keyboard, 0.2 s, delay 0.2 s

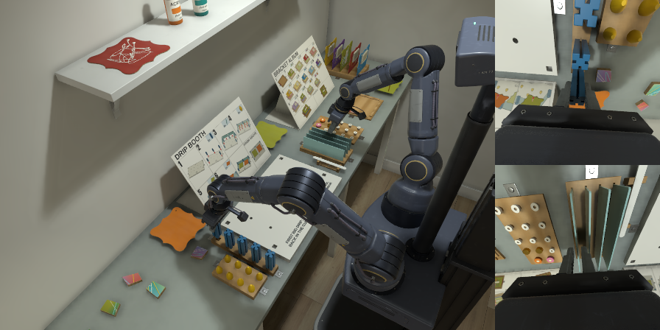R 300 1015 1257, -21 97 14, -55 0 -84, 14. L -173 1019 771, -22 97 14, -55 0 -83, 23. Base. Camera 1097, -4 69 72, 100 6 0

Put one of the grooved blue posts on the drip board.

L> d20 r8 w33 x23
